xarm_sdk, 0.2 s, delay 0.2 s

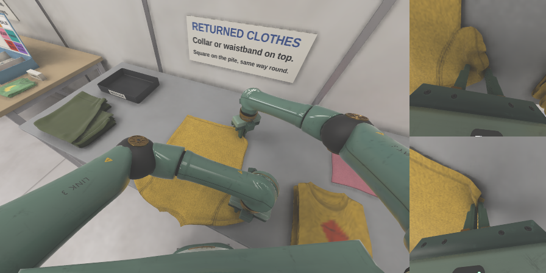R 573 -210 20, 0 0 -100, 28 -96 0, 5. L 245 -145 15, -1 -1 -100, -48 -88 2, 35. Base. Head -4 52. Camera 134 -5 585, 61 -4 -79, -7 -100 0
right.set_servo_cartesian([572.9, -210.3, 19.6, 180.0, 0.3, 16.1])
right.set_gripper_position(36)
left.set_servo_cartesian([245.3, -144.7, 14.6, 179.1, 0.3, -28.9])
left.set_gripper_position(273)
base.move(0.0, 0.0, 0.0)
head.move(-4.0, 52.0)

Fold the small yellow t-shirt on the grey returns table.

right.set_servo_cartesian([573.3, -210.3, 19.8, 180.0, 0.3, 16.2])
right.set_gripper_position(48)
left.set_servo_cartesian([250.1, -133.6, 11.6, 179.1, 0.2, -28.5])
left.set_gripper_position(126)
base.move(0.0, -0.1, 0.0)
